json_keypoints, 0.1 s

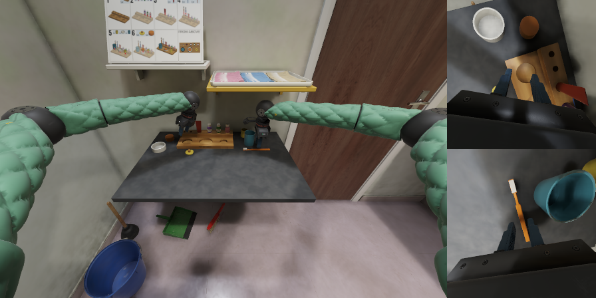R 865 -197 51, 10 1 -99, 99 0 10, 26. L 910 228 103, 22 34 -91, 86 -50 2, 40. Base. Head 0 34. Camera 153 -1 513, 82 0 -58, 0 -100 0
{"right": {"points": [852.2, -198.3, 170.6, 841.4, -197.4, 48.8, 887.7, -197.5, 53.6]}, "left": {"points": [883.1, 186.3, 212.8, 935.8, 212.5, 104.0, 884.0, 242.8, 102.8]}, "base": [0.0, 0.0, 0.000], "head": [0.000, 0.602]}

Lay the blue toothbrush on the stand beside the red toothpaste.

{"right": {"points": [852.3, -198.0, 170.7, 841.5, -197.4, 48.9, 887.8, -197.4, 53.7]}, "left": {"points": [890.6, 191.2, 212.3, 936.1, 220.2, 101.0, 880.3, 242.2, 100.1]}}
